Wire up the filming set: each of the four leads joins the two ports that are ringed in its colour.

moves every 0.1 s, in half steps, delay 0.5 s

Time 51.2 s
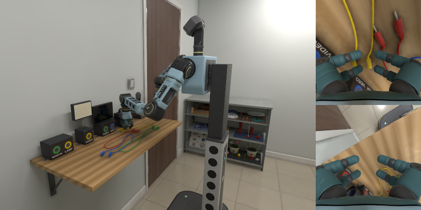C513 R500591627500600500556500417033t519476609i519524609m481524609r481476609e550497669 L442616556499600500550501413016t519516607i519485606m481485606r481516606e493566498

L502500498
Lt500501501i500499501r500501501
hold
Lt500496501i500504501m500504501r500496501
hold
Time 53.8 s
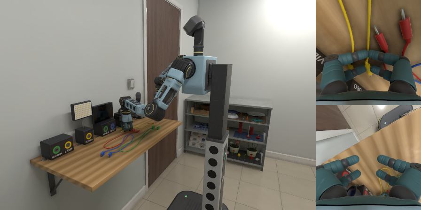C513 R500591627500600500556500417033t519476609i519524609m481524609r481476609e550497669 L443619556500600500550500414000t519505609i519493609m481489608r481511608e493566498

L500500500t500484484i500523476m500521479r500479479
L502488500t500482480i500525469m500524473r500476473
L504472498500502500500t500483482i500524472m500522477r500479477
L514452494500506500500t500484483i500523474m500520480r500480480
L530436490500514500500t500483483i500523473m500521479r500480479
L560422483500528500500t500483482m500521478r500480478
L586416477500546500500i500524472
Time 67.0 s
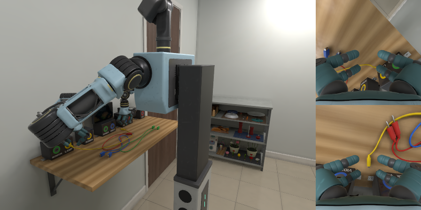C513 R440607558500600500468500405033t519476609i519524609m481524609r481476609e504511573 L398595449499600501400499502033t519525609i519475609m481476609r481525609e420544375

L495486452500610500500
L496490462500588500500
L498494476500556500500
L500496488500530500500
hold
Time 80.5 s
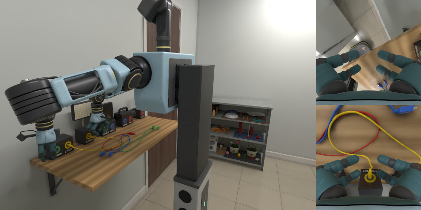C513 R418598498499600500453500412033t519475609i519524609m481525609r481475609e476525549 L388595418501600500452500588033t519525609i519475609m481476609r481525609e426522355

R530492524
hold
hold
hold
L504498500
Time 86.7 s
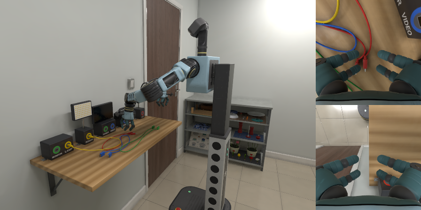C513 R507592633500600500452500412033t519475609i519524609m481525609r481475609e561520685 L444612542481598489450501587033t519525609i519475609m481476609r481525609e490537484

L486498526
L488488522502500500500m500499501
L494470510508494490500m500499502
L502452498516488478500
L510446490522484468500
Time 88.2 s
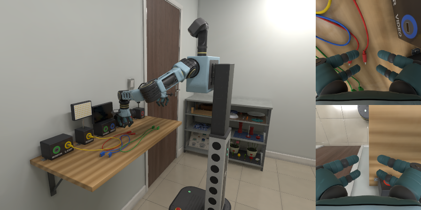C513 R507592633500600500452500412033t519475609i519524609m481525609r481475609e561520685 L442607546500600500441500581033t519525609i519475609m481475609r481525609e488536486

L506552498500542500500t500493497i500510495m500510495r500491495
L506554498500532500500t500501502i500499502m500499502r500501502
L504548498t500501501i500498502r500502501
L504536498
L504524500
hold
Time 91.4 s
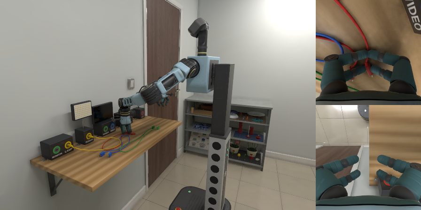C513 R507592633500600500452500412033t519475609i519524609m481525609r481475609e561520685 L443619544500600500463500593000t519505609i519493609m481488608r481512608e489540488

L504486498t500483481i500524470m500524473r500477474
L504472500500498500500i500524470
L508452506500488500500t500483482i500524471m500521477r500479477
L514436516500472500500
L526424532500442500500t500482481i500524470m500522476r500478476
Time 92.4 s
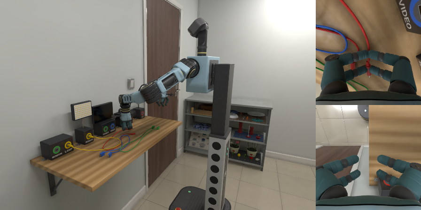C513 R507592633500600500453500412033t519475609i519524609m481525609r481475609e561520685 L444610546500600500451500587000t519505609i519494609m481491607r481509607e489537486

L555490571500368500500
L555498571500368500500
L555506571500368500500
L555512571500370500500
L553522569500372500500
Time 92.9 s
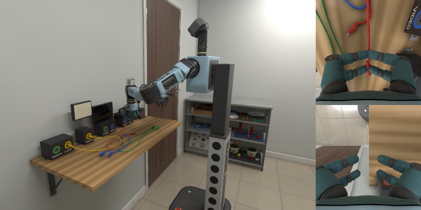C513 R507592633500600500452500412033t519475609i519524609m481525609r481475609e561520685 L454599559500600500404500527000t519505609i519494609m481491607r481509607e488540490

L547528567500380500500
L527536558500406500500
L505540548500434500500
L490538536502462502500
L482530524502482502500
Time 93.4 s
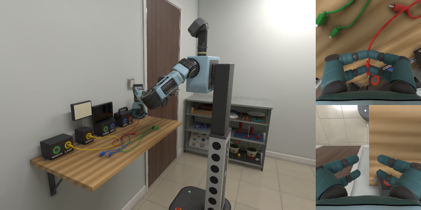C513 R507592633500600500453500412033t519475609i519524609m481525609r481475609e561520685 L464600572500600499418500443000t519505609i519494609m481491607r481509607e489550500

L484520512
hold
hold
hold
L502498500
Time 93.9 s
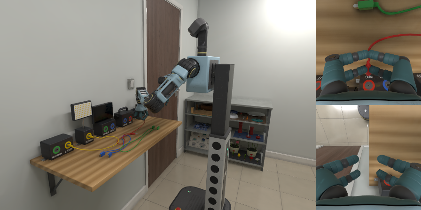C513 R507592633500600500453500412033t519475609i519524609m481525609r481475609e561520685 L466608582500600499452500412000t519505609i519494609m481491607r481509607e492557510

hold
hold
hold
hold
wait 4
L494500504
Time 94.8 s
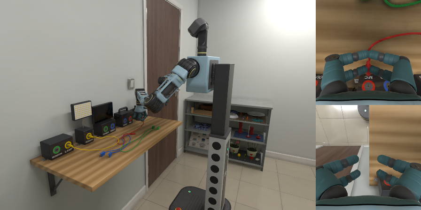C513 R507592633500600500453500412033t519475609i519524609m481525609r481475609e561520685 L464609582500600500452500412000t519505609i519494609m481491607r481509607e492557511

L484498510
L470498518500498500500
L462498524
L460498523
L464498522
L472498516
L478498512
L484498508
L488498504
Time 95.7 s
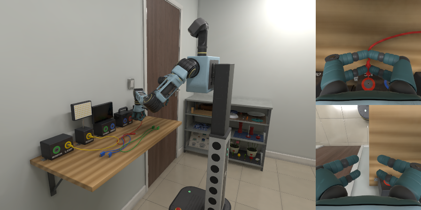C513 R507592633500600500452500412033t519475609i519524609m481525609r481475609e561520685 L459609585500600500453500412000t519505609i519494609m481491607r481509607e490556516

L492498504
hold
hold
hold
hold
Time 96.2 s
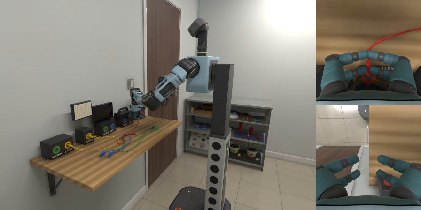C513 R507591633500600500453500412033t519475609i519524609m481525609r481475609e561520685 L454609588500600500453500412000t519505609i519494609m481491607r481509607e488555519

hold
hold
hold
hold
L498500502
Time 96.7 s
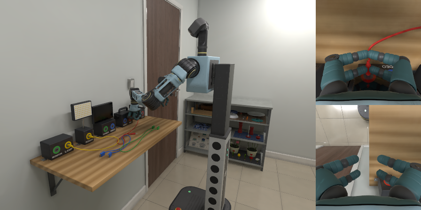C513 R507592633500600500453500412033t519475609i519524609m481525609r481475609e561520685 L453609588500600500453500412000t519505609i519494609m481491607r481509607e488555520

L494500504
L488498506
L484498510
L480500512
L480500512
hold
L488500508
hold
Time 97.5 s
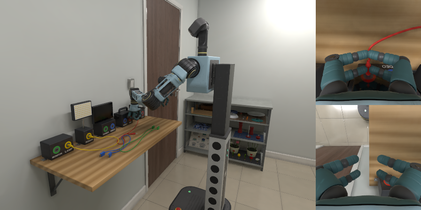C513 R507591633500600500453500412033t519475609i519524609m481525609r481475609e561520685 L453609588500600500453500412000t519505609i519494609m481491607r481509607e488555521

hold
hold
hold
R506502512500484500500 L492500506t500483481m500522475
R518502522500464500500 L494500504t500490488i500517480m500516484r500485484
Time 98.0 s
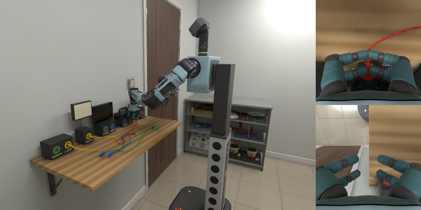C513 R508591633500600500453500412033t519475609i519524609m481525609r481475609e561520685 L452609589500600500453500412000t519505609i519494609m481491607r481509607e487554522

R538502536500436500500 L498500502t500506497i500499495m500500497r500500497
R553502549500412500500 L502500500t500517500i500483500m500486502r500514502
R563500557500394498500 Lt500520502i500479502m500483503r500517503
R571500559500386498500 Li500482503m500482504r500518504
R577498557500382498500e588476533 Lt500507501m500491502r500509502
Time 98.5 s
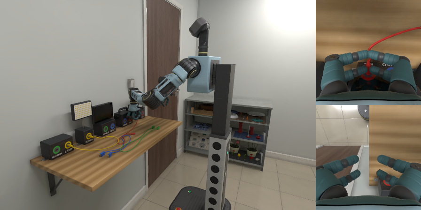C513 R508591634499600500456500410033t519475609i519524609m481525609r481475609e563520686 L452609589499600500453500412000t519505609i519494609m481491607r481509607e487555522

R579498557500380500500e590474527 Lt500501500m500497500r500502500
R575498557500380500500 L508490494i500499500
R573500559502380500500 L510484494
R571500559502380498500 L524468486m500501500
R571500557502384498500 L540456477500502500500
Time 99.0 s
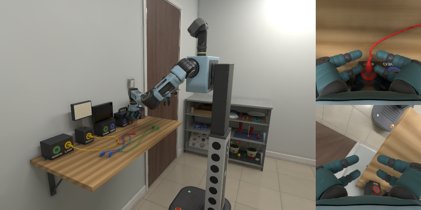C513 R518592644500600500516500401033t519475609i519524609m481525609r481475609e577517692 L451609590500600500453500412032t519525609i519477609m481476609r481525609e487555521

R561500549502400498500 L560450461500510500500
R548498537500422500500 L569452443500524500500
R532500522500450500500 L551466429500554498500
L523480420498584498500m500499500
L497492416498608498500
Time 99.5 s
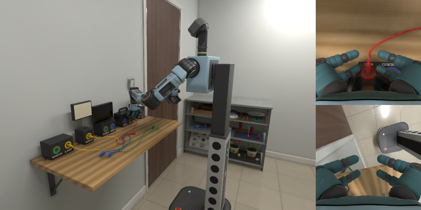C513 R533592655500600500583500444033t519475609i519524609m481525609r481475609e596513696 L454606588500600500453500412034t519525609i519475609m481475609r481525609e488555518

L483496414498620498500
L477498412498626498500
R502498498 L477498412500628498500
L475498414500630498500
L475500414500630500500
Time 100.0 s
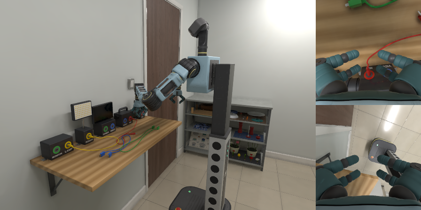C513 R541592662500600499599500483033t519475609i519524609m481525609r481475609e605512695 L463599577499600500429500430034t519525609i519475609m481476609r481525609e488551503

L473504414500630500500
L475512414500630500500
L475526414500630500500
L475536416500626500500
L479538426500610500500
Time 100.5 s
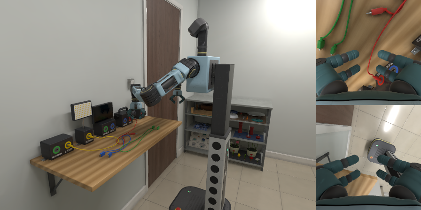C513 R541592662500600500599500484033t519475609i519524609m481525609r481475609e605512695 L458599560500600500400500507034t519525609i519475609m481475609r481525609e488539488

L483532442500588500500
L490522462500556502500
hold
L500504492
L502500498500504500500
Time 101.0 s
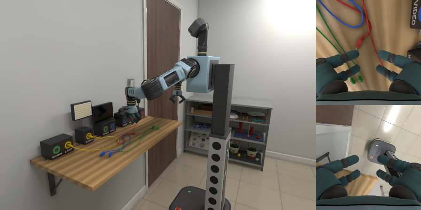C513 R540592662500600500599500484033t519475609i519524609m481525609r481475609e605512695 L452603544500600500441500581034t519525609i519475609m481475609r481525609e491531479

hold
hold
hold
hold
hold
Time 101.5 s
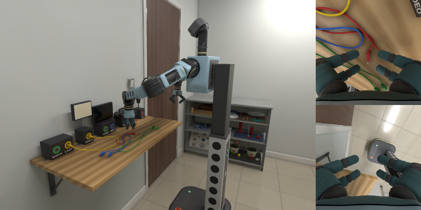C513 R540592662500600500599500484033t519475609i519524609m481525609r481475609e605512695 L450606538500600500469500595034t519525609i519475609m481475609r481525609e492529477

R502500498
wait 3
L510506502500510500500t500498499i500504499m500504499r500496499
L520516506500520500500t500490494i500514492m500515492r500486492
L532532510500532500500t500496499i500506498m500506498r500494498
L538544512500540502500t500490494i500515491m500515491r500485491
L534552508500534500500t500501502i500496504m500496504r500504504
L524552504500524500500
L510540502
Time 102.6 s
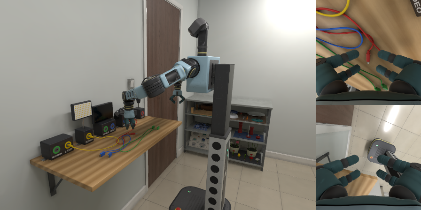C513 R540592661500600500599500484033t519475609i519524609m481525609r481475609e605512695 L451607538500600500472500596031t519524609i519477609m481476609r481523608e492529477

L500528500
L488514500
L478506498
L470502498
L468502498
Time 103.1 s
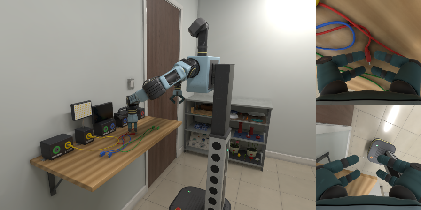C513 R540592661500600500599500484033t519475609i519524609m481525609r481475609e605512695 L456616540500600500492500600021t519519608i519483608m481483608r481517607e493533479

L474502498
L482504498
L490504498
R500498498 Lm500499500
hold
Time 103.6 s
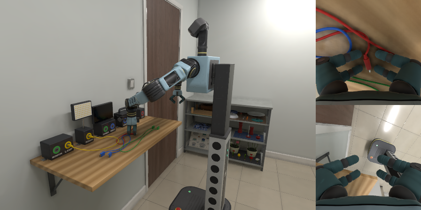C513 R540592661500600500599500484033t519475609i519524609m481525609r481475609e605512695 L453619539500600500494500600024t519520609i519480609m481480609r481520609e492535481

Lt500501501
hold
Lr500501501
Lt500496501i500504501m500504501r500496501
L500502496
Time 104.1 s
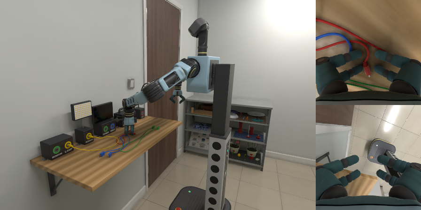C513 R540592661500600500599500484033t519475609i519524609m481525609r481475609e605512695 L450619539500600500493500600024t519520609i519480609m481480609r481520609e491536482

L500504492t500495500i500505500m500505500r500495500
Lt500495500i500505500m500505500r500495500
Lt500495500i500505500m500505500r500495500
Lt500495500i500505500m500505500r500495500
Lt500495500i500505500m500505500r500495500
Lt500495500i500505500m500499500r500501500
Lt500495500i500505500
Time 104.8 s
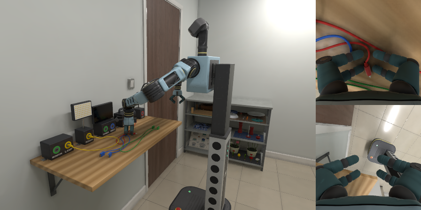C513 R540592661500600500599500484033t519475609i519524609m481525609r481475609e605512695 L450619539500600500494500600014t519515609i519485609m481485609r481515609e492535482

Lt500495500i500505500
Lt500495500i500505500
Lt500500499i500501500
L502504496500500500500t500498498i500504497m500504498r500496498
Lt500496496i500507495m500508496r500492496
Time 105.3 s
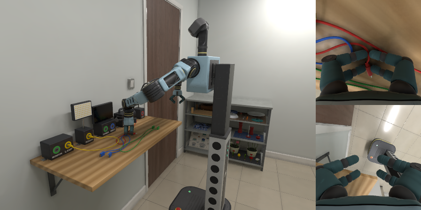C513 R540592661500600500599500484033t519475609i519524609m481525609r481475609e605512695 L450619539500600500494500600000t519508609i519491609m481487609r481513609e492535482

Lt500494496i500508494m500509495r500491495
hold
hold
hold
hold
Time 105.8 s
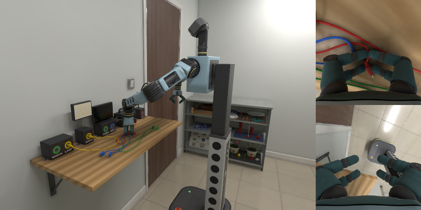C513 R540592661500600500599500484033t519475609i519524609m481525609r481475609e605512695 L449619539500600500494500600000t519507609i519493609m481487608r481512608e492535481

hold
Lt500491492i500514488m500514489r500486489
L502498498t500485486i500521478m500521479r500479480
L502484498t500483482i500524471m500524472r500477473
L504466500500498500500i500522473m500524474r500478475
L510446512500490500500i500522474m500522477r500479477
L518426528500474500500m500522476r500479476
L529412554500450500500
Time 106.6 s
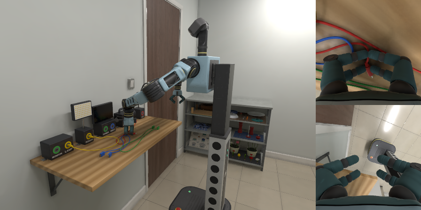C513 R540592661500600500599500484033t519475609i519524609m481525609r481475609e605512695 L449619539500600500493500600000t519506608i519494608m481488608r481510607e492535481

L543408581500426500500
L555426605500402500500
L564450623500386500500
L570474633500374500500
L572486639500368500500t500484484i500522474
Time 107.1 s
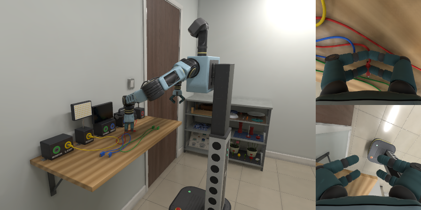C513 R540592661500600500599500484033t519475609i519524609m481525609r481475609e605512695 L451610541500600500486500599000t519505607i519495607m481491606r481509606e491532480

L574494641500364500500
L576496643500364500500e506588632
L576498645500362500500e508572638
L578498645502362500500e500542636
L576500643502364502500e492516634
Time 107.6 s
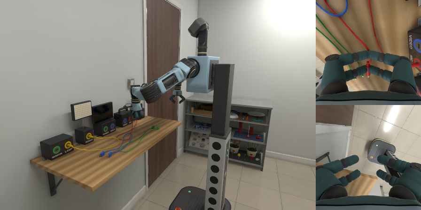C513 R540592661500600500599500484033t519475609i519524609m481525609r481475609e605512695 L462599562500600500426500567000t519505607i519495607m481491606r481509606e487542493

R502500498 L574504639502366502500e490498630
L568514631502374502500e506502626
L560526621502384500500
L537540598502410500500
L511546576502436500500
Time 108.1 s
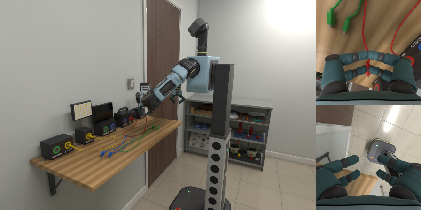C513 R540592661500600500599500484033t519475609i519524609m481525609r481475609e605512695 L476599591500600499402500481000t519505607i519495607m481491606r481509606e487554519

L489544550502462500500
L480536530
L482524512
L488512502
hold
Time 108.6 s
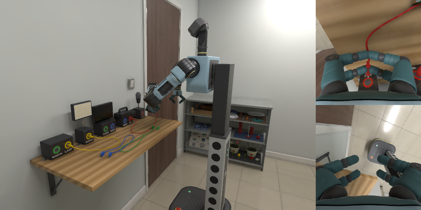C513 R540592662500600500599500484033t519475609i519524609m481525609r481475609e605512695 L488603615500600499442499418000t519505607i519495607m481491606r481509606e491556541

hold
L500500498
hold
hold
hold
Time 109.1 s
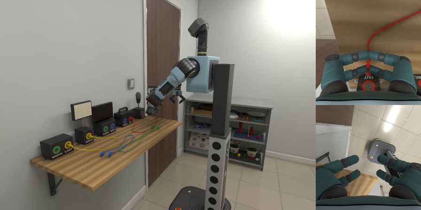C513 R540592661500600500599500484033t519475609i519524609m481525609r481475609e605512695 L485609621500600500453500412000t519505607i519495607m481491606r481509606e493556544

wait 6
L492498500
L482498506
L468498512
L460498517
L458496517
L462496516
L470496512
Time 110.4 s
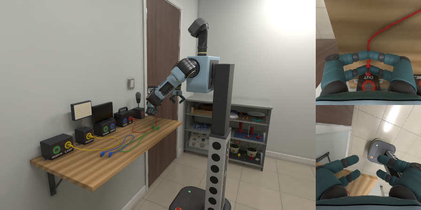C513 R540592661500600500599500484033t519475609i519524609m481525609r481475609e605512695 L484609621500600500453500412000t519505607i519495607m481491606r481509607e492555545

L478498510
L484498506
L488498504
L490498502
hold
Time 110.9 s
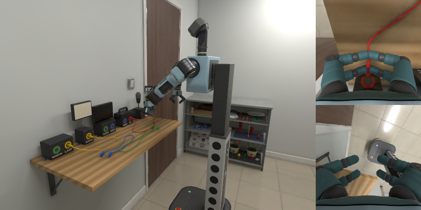C513 R540592662500600500599500484033t519475609i519524609m481525609r481475609e605512695 L477609624500600500453500412000t519505607i519495607m481491606r481509607e491552549

hold
hold
hold
hold
hold
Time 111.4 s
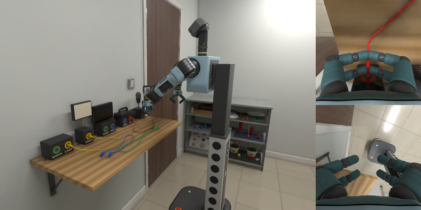C513 R541592661500600500599500484033t519475609i519524609m481525609r481475609e605512695 L474609626500600500452500412000t519505607i519495607m481491606r481509607e491551551

L494498500
L490498502
L486498506
L480498508
L480498508
L480500508
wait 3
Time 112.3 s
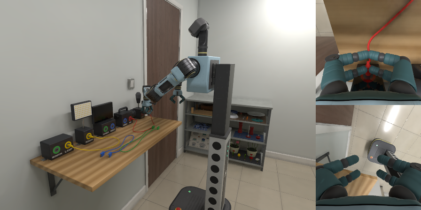C513 R541592661500600500599500484033t519475609i519524609m481525609r481475609e605512695 L473609626500600500452500412000t519505607i519495607m481491607r481509607e491550552

hold
hold
hold
L488498504
L492498502t500491491i500515484m500516485r500485485
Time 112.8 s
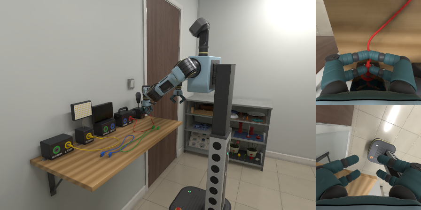C513 R541592661500600500599500484033t519475609i519524609m481525609r481475609e605512695 L473609627500600500453500412000t519505607i519495607m481491607r481509607e491549553

L496498500t500507499i500497497m500500497r500501497
L500498498t500518502i500482502m500486502r500514502
L500500496t500520503i500479503m500483503r500517503
L504500494t500517503i500481503m500482504r500517504
Lt500507501i500491502m500491502r500508502
Lt500501500m500498501
L508490492
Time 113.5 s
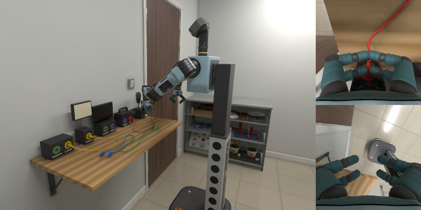C513 R540592661500600500599500484033t519475609i519524609m481525609r481475609e604512695 L472609627499600500453500412003t519511607i519492606m481489606r481511606e491550553

L510482492
L526468484
L546456471
L573454449498498496500
L591460425496494492500
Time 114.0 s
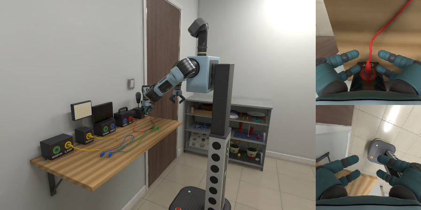C513 R541592661500600500599500484033t519475609i519524609m481525609r481475609e605512695 L473608627500600500453500412034t519525610i519475610m481475610r481525610e491550552

L593480401490488482500
L590500381486482472500
L582516369484476464500
L576524367484474462500
L562536379486474466500
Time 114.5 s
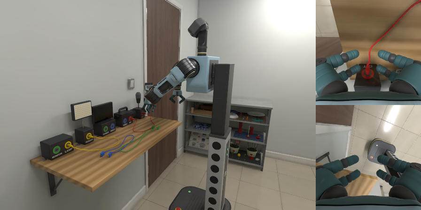C513 R540592661500600499599500484033t519475609i519524609m481525609r481475609e605512695 L482601620501600500454500411034t519525609i519475610m481475610r481525610e490553544

L545546399488476472500
L525558428492480482500
L507564454496486490500
L496560476
L492550490
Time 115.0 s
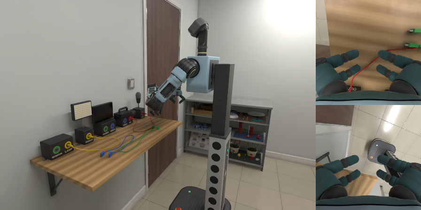C513 R540592661500600499599500484033t519475609i519524609m481525609r481475609e605512695 L498604597521597494467501406034t519525609i519475610m481475610r481525610e494561525

L482532500500498500500
L470516508
L456506511500498500500
L444502511
L438502505500494500500
